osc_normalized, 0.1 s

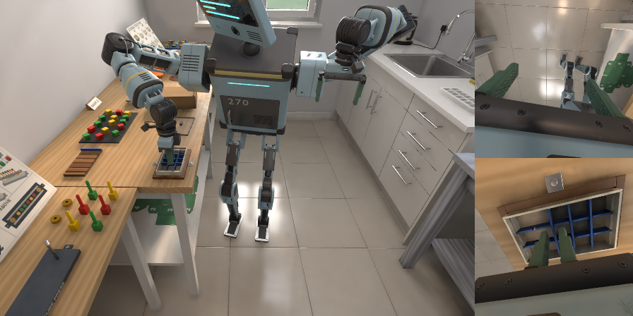R 436 -255 37, 0 -2 -100, -98 -18 0, 16. L 332 320 299, 0 0 -100, 0 -100 0, 110. Base. Camera 1206 154 675, -78 -15 -60, -19 98 1

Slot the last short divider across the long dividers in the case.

[-0.004, -0.055, 0.089, 0.000, 0.000, 0.000, 0.70, 0.000, 0.000, 0.000, 0.000, 0.000, 0.000, -1.00, 0.000, 0.000, 0.000]
